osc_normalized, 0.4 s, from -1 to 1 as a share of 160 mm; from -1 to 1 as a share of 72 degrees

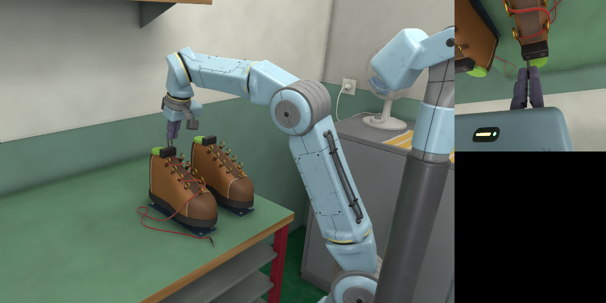R 597 97 229, 27 0 -96, -1 100 0, 5. Base. Camera -193 708 563, 64 -68 -36, -71 -70 5

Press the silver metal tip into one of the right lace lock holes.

[-0.002, 0.002, -0.062, 0.000, 0.000, 0.000, 1.00, 0.000, 0.000, 0.000]
